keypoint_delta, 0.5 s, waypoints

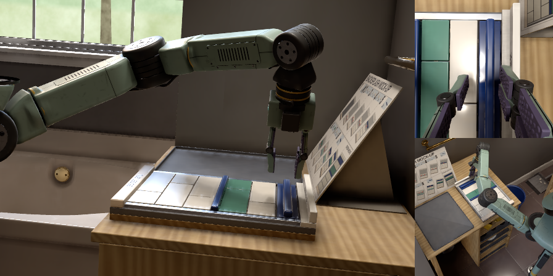R 170 254 1096, 4 94 34, 99 0 -12, 40. Base. Camera 360, 1 19 98, 100 -7 0

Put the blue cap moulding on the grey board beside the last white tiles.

R439451540439500507560500492 B500500500
